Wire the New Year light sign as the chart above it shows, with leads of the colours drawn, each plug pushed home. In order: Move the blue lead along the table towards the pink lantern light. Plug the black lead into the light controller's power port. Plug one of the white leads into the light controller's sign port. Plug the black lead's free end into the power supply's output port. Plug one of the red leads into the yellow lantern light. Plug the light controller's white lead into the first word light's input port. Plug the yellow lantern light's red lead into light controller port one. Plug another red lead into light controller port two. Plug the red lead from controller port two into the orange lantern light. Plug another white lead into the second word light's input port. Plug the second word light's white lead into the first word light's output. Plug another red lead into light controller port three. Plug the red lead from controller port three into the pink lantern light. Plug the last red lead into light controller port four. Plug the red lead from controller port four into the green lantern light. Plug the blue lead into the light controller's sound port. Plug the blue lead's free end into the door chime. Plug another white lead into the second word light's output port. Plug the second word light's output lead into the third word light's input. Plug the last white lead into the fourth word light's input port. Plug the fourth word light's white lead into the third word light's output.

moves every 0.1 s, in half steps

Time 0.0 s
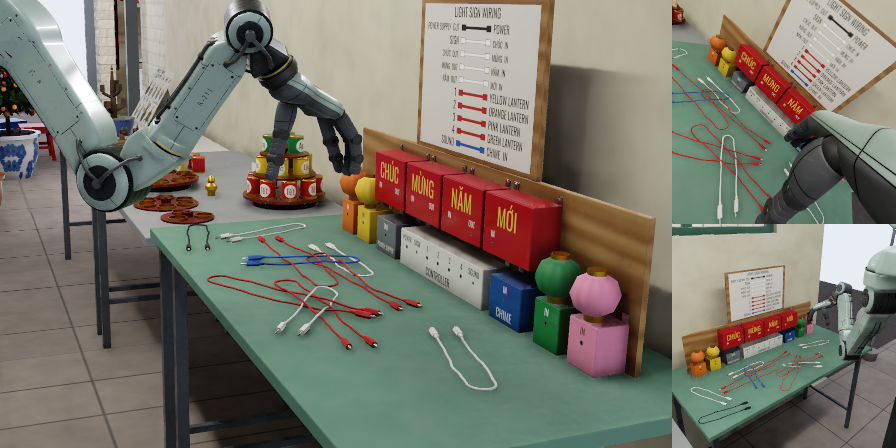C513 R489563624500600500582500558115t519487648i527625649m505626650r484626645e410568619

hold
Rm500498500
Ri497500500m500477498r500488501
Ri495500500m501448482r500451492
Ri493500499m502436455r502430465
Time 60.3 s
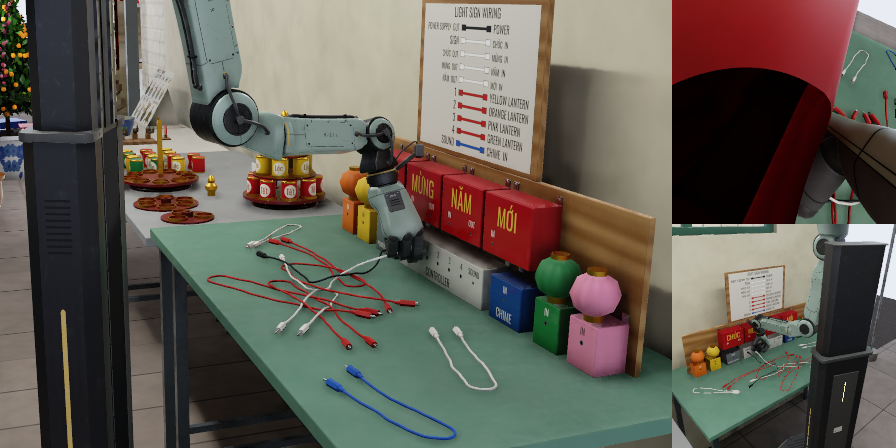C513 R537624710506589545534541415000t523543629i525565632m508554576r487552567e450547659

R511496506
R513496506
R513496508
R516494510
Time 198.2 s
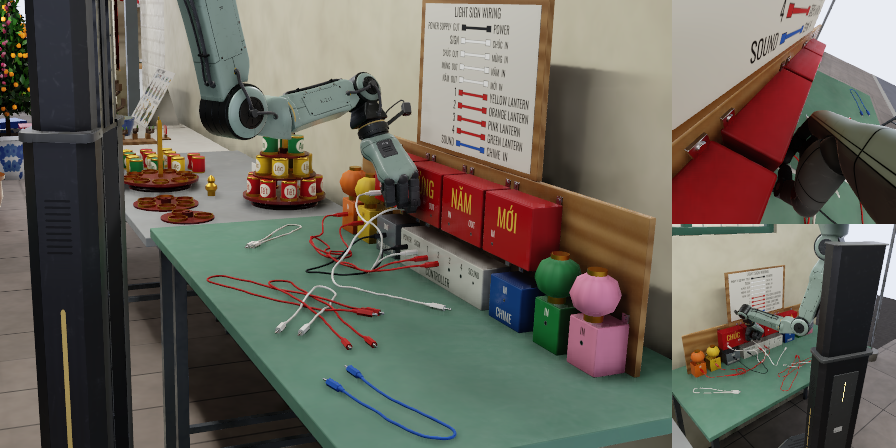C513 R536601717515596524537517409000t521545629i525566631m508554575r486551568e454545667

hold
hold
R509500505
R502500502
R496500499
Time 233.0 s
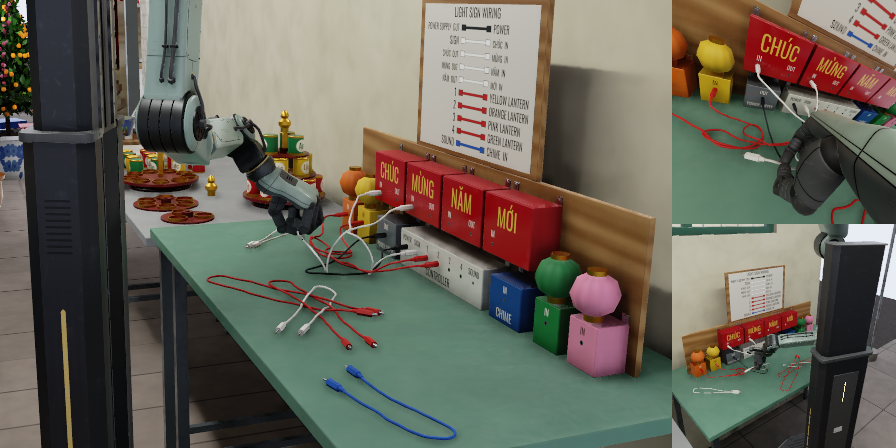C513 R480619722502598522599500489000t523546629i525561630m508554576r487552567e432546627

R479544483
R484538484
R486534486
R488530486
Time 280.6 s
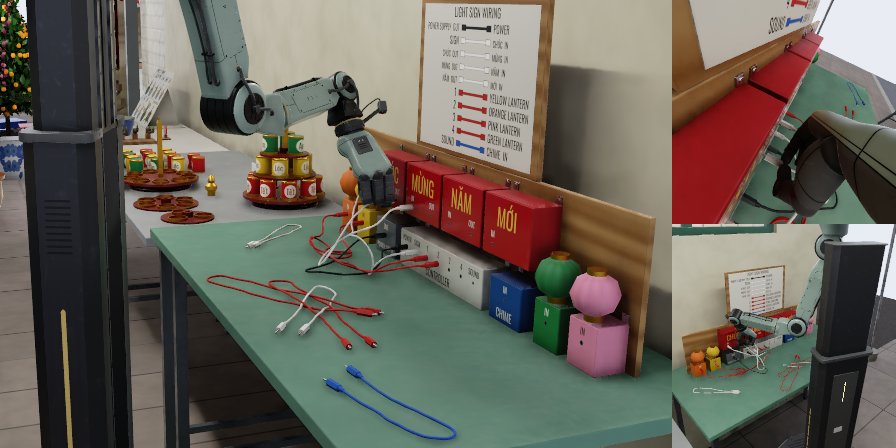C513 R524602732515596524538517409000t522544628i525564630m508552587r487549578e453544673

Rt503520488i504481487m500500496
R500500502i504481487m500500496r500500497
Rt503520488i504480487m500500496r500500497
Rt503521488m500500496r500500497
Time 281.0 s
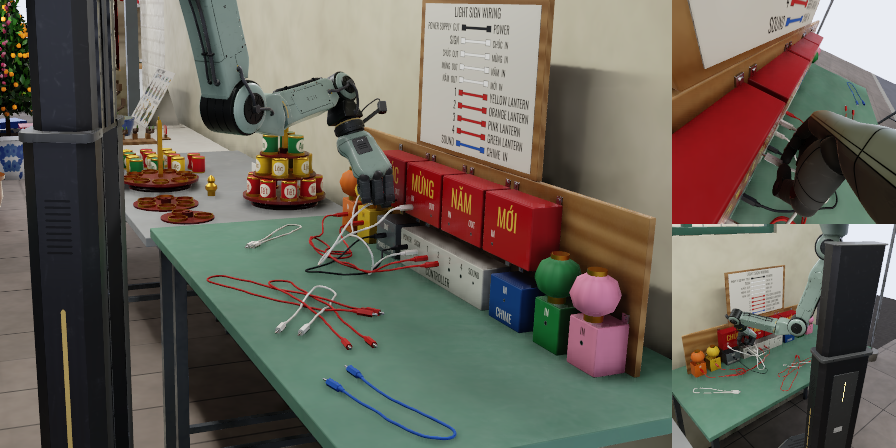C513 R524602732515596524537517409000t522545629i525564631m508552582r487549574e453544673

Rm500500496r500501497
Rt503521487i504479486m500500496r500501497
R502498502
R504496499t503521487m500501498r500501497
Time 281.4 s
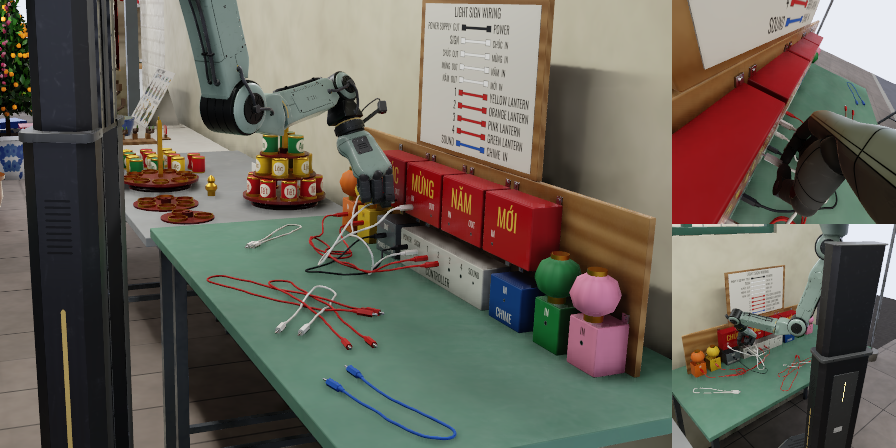C513 R524602732515596524537517409000t522545629i525564631m508552578r487550570e453544673

R504494501
R507494503m500502498r500501498
R507494507
R507494509
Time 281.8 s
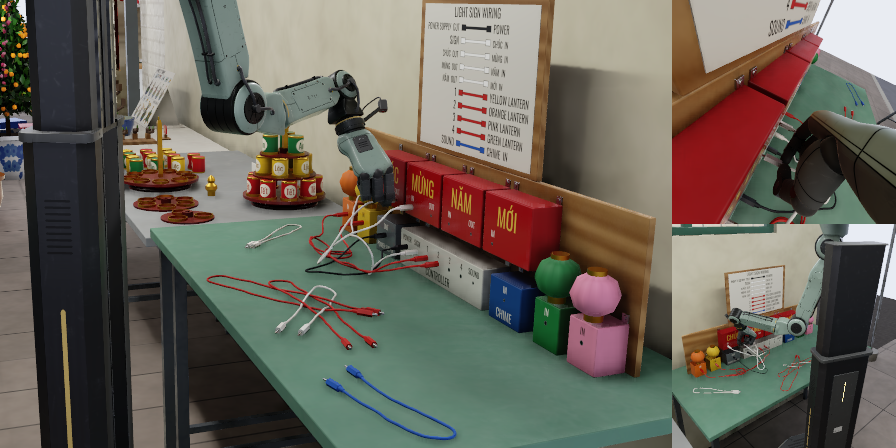C513 R524602732514596524537517409000t522545629i525564631m508554576r487551568e453544674

R509498509
R511502508
R513500506t504522486i505478485r500501499
R515498506
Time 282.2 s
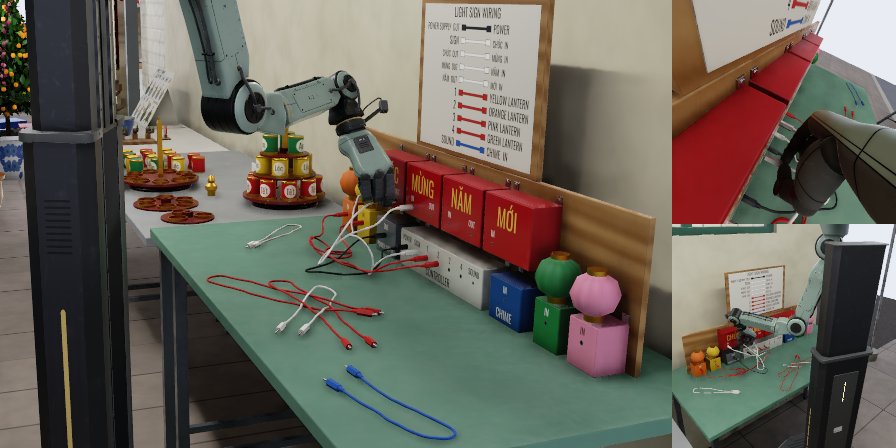C513 R525602732515596524537517409000t522545629i525564631m508554575r487551568e453544674

R515496506
R515494506
R515492508
R514492510
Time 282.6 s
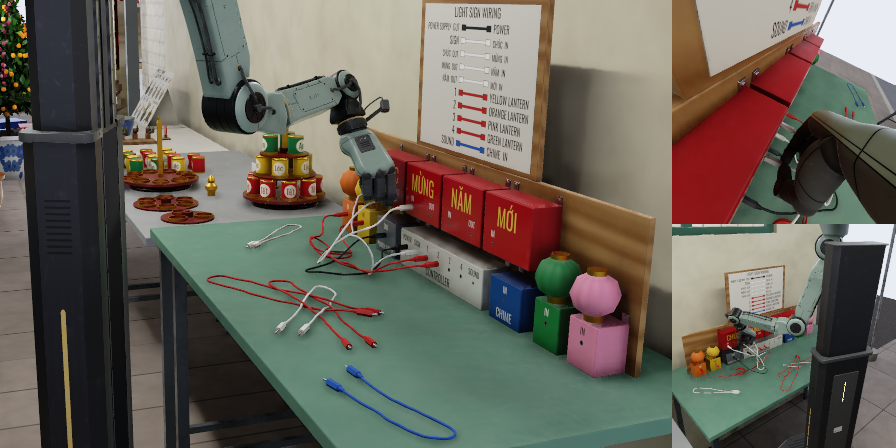C513 R526601732514596524537517409000t521545629i525564631m508554575r487552567e454544674

R512492512
R512494512
R512498510
R512500510
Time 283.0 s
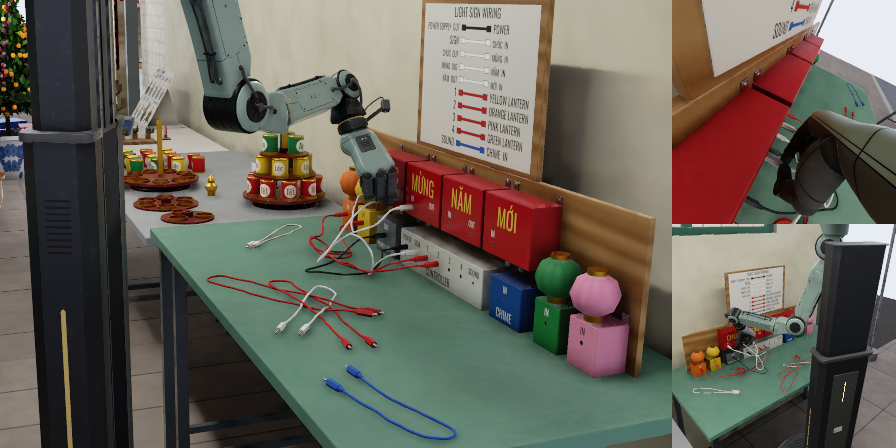C513 R526602733514596524537517409000t522545629i525564632m508554575r487552567e454544675

R513500508
R515500506
R515496506
R515494506
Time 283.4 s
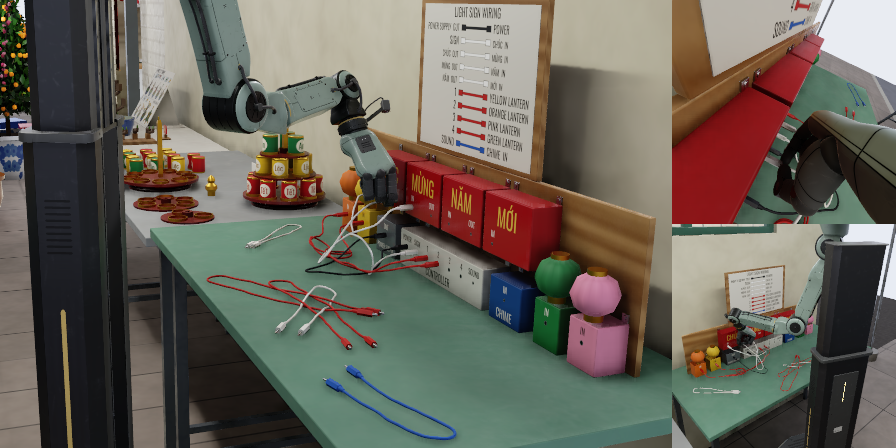C513 R526602732515596524537517409000t521545629i525564632m508554575r487552567e454544675

R513494506
R513494508
hold
hold
R507496505
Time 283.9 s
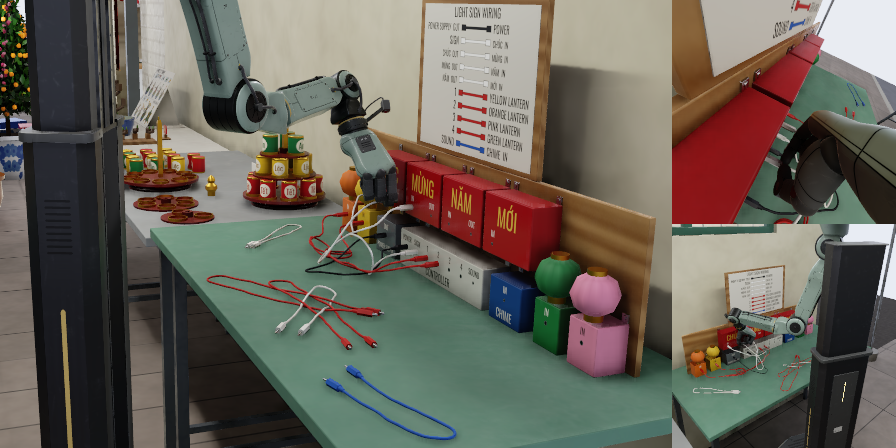C513 R526602732515596524537517409000t522545629i525564632m508554575r487552567e454544675

R503498504
R498500500
R493500497
hold
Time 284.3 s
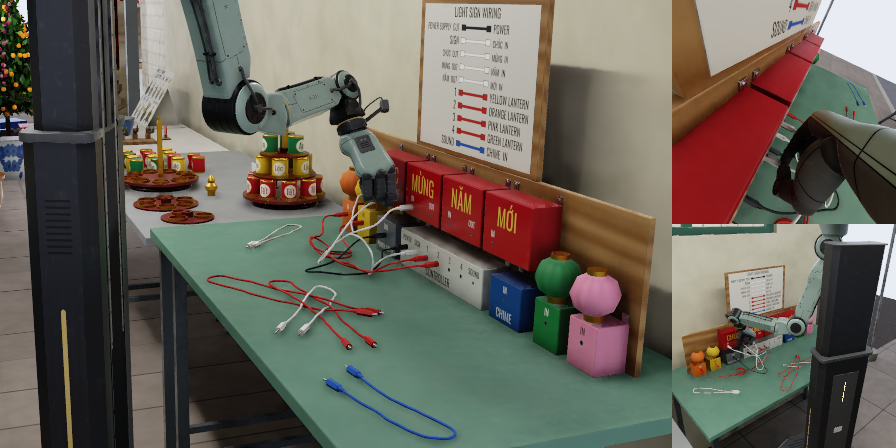C513 R526602732515596525537517409000t523545629i525564632m508554575r487552567e453544674

hold
hold
Rt502520487i504481486m500499501r500500501
R498500498t501509494i502493493m500499506r500498505
Rt500496498i499507498m499499510r500500508
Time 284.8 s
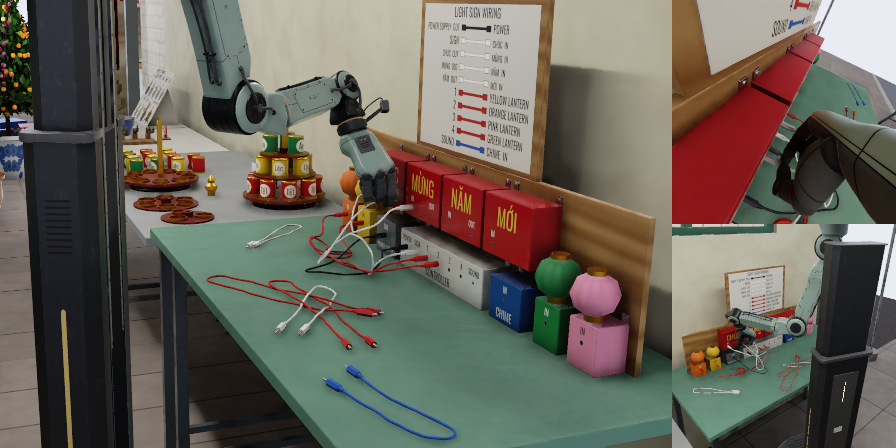C513 R526602732515596524538517409000t523545629i525565631m508553579r487550570e453544674

Rt499491500i498512499m499501509r500498510
Rt499490500i498513500r500498508
R498498498t500494501i499508501m500500503
R487490494i500502500m500500502
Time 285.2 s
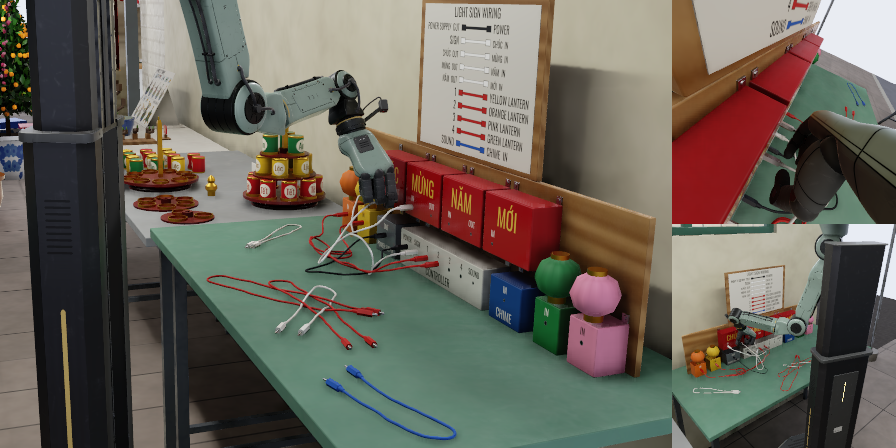C513 R525601732515596524538517409011t522536629i523578630m508554587r487548580e453544674

R474482490
R465476485i500499500m500499502
R461472483
R465476485
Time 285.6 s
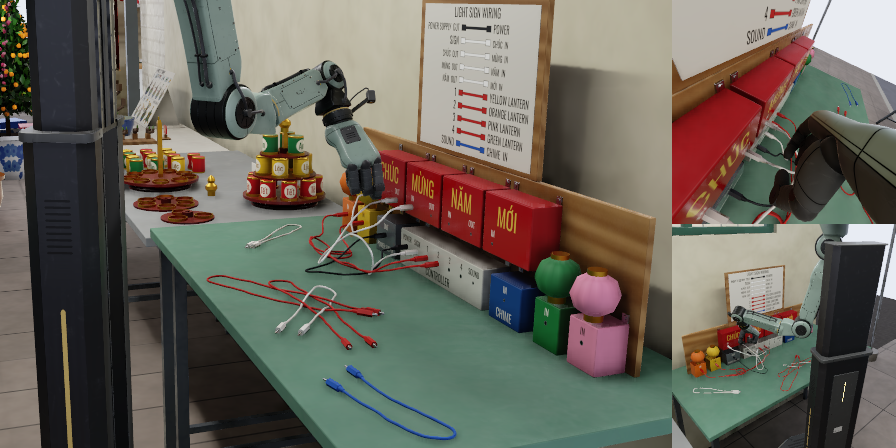C513 R517596729515596525538517409010t522536629i524577630m508553589r487548580e449546669

R474484490
R487492496
hold
hold
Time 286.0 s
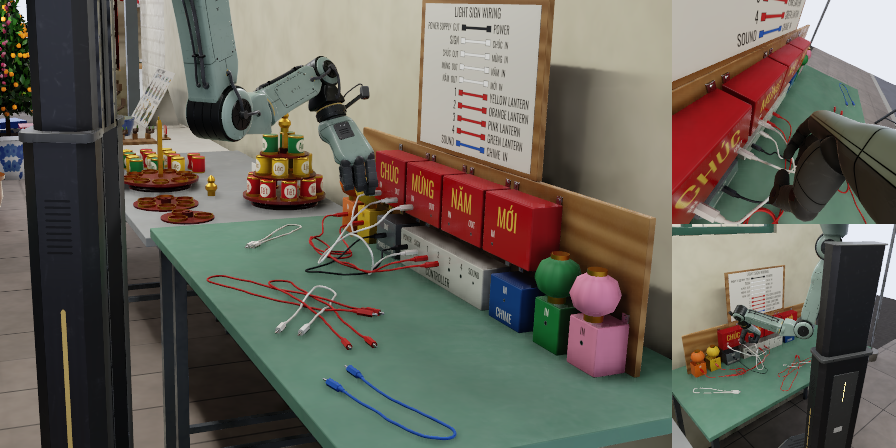C513 R515594728515596524538517409010t522536629i524577630m508553589r487548580e447546667

R500500500
hold
hold
R495500477502504502500
R489500451502506502500
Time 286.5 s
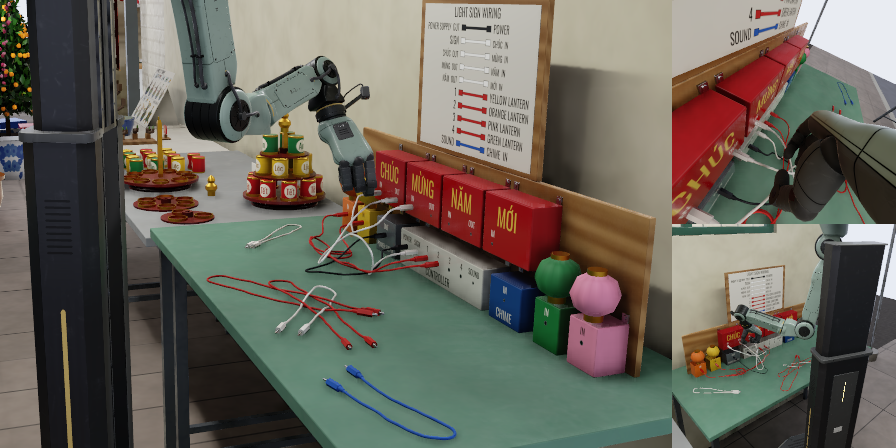C513 R514594725515596525536518408010t522536629i524577630m508553589r487548580e447547666

R485502423505510503500
R482506404509516505500
R481512396509520505500
R483520395507522505500
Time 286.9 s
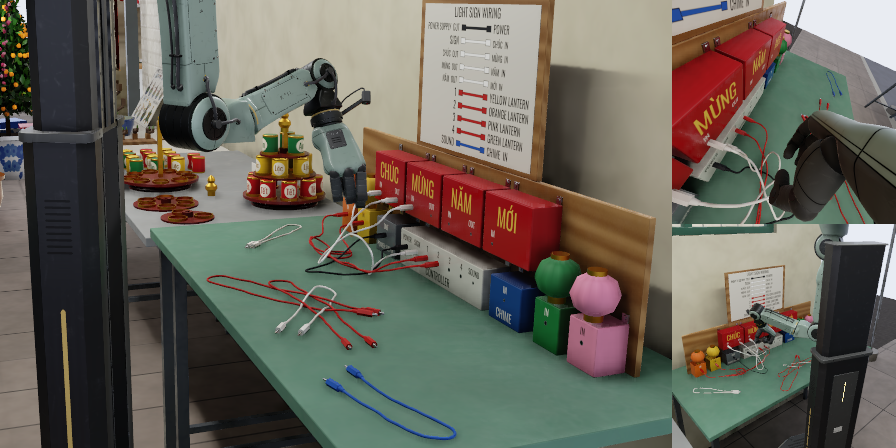C513 R510596704515595529524525406010t522536629i524577630m508553589r487548580e438548651

R485530399503524504500
R488534401498526502500
R488536403492526501500
R488536403486526502500
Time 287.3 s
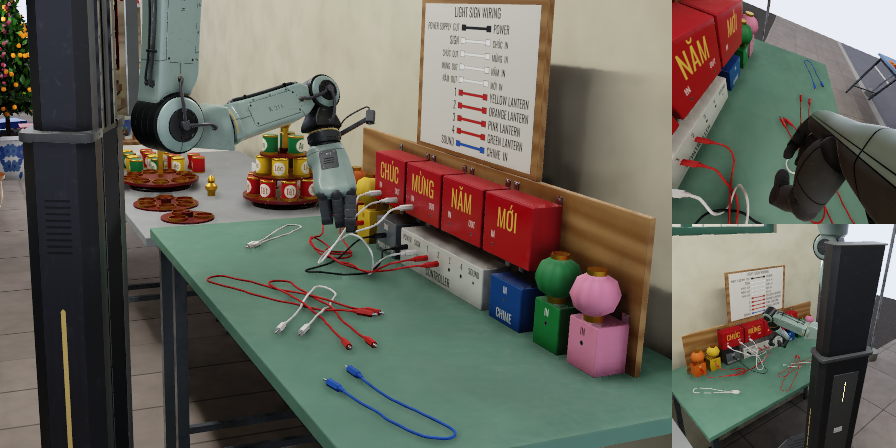C513 R507604682518595524505524403010t522536629i524577630m508553589r487548580e428548641

R492538404478526503500
R494540406474526504500
R499544409472524504500
R505548410470522504500
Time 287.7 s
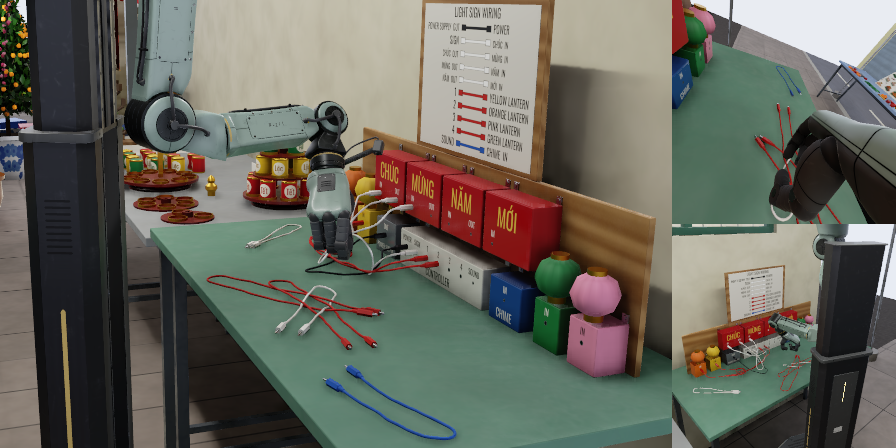C513 R506613660517598504486506401010t522536629i524577630m508553589r487548580e425547641

R510550416473518506500
R513548423477514505500
R513538439484510502500
R510528458490504501500
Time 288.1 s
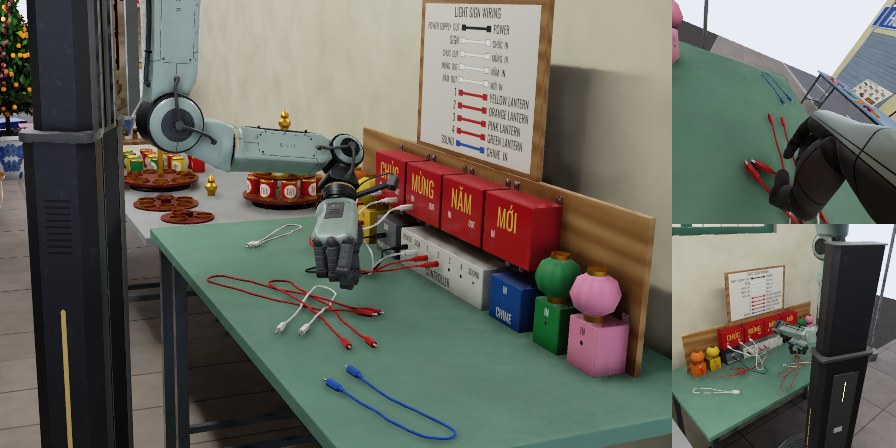C513 R508623644513599490476493403010t522536629i524577630m508553589r487548580e428548645

R505514477
hold
hold
R500500502
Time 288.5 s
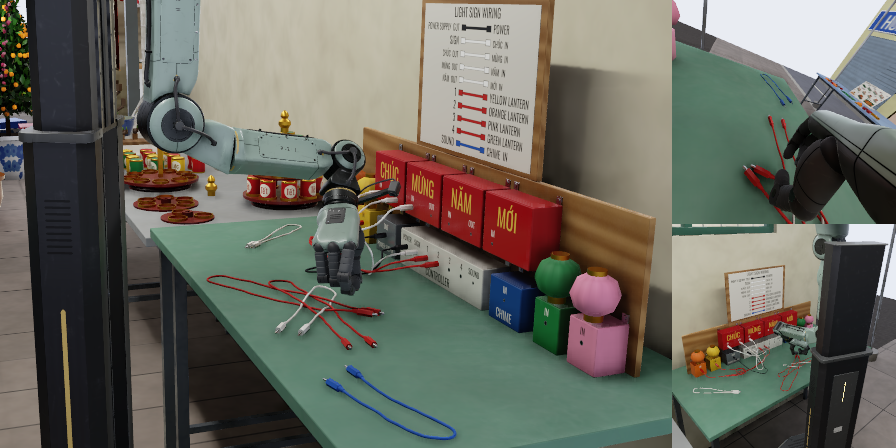C513 R509624642513598488477491403010t522536629i524577630m508553589r487548580e429548645

hold
hold
R502516498
R503530493
